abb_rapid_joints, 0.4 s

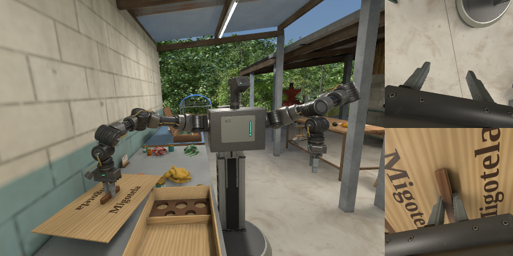R joints 118 59 -140 55 -77 26 -84, 483 -683 162, 0 1 -100, -22 -97 -1, 18. L joints 125 44 -118 129 -72 17 55, 422 293 213, 1 -1 -100, -90 45 -1, 75. Torso joints 711. Base. Camera 1253 -289 602, -98 0 -19, 1 100 -5
T_ROB_R: MoveAbsJ [117.9,58.9,-139.9,55.5,-77.0,26.3,-83.8], vmax, fine, tool0;
T_ROB_R: g_MoveTo 17.7;
T_ROB_L: MoveAbsJ [125.4,44.4,-118.4,129.5,-71.8,17.1,55.4], vmax, fine, tool0;
T_ROB_L: g_MoveTo 75.1;
Set_torso [711.4];
Set_base [0.0,0.0,0.0];

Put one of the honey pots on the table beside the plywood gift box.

T_ROB_R: MoveAbsJ [106.4,51.9,-146.6,33.8,-72.0,41.3,-104.4], vmax, fine, tool0;
T_ROB_R: g_MoveTo 0.0;
T_ROB_L: MoveAbsJ [125.4,44.5,-118.4,129.6,-71.8,17.1,55.3], vmax, fine, tool0;
